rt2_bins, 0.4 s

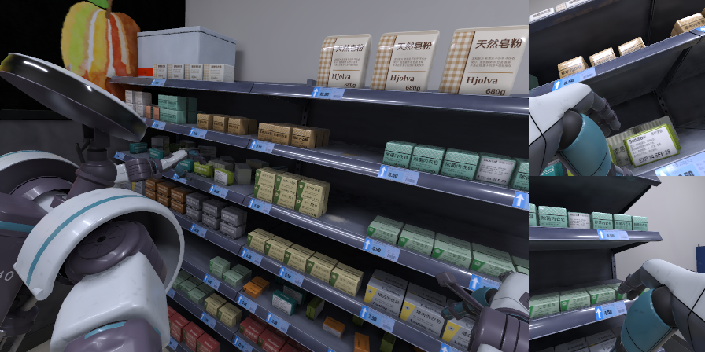R 530 -727 1165, 73 26 -63, 63 -60 49, 119, tips 21 -14 152, 30 130 154, 6 130 154. L 677 287 1183, 81 -24 -54, -57 -6 -82, 65, tips 21 -15 153, 30 -101 154, 6 -101 155. Base. Camera -118 -607 1501, 80 54 -26, 58 -81 10

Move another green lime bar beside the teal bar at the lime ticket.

0 128 128 128 128 128 128 0 128 128 128 128 128 128 128 128 128 145 115 133 158 127 153 114 128 128 128 128 128 128 128 128 128 128 128 128
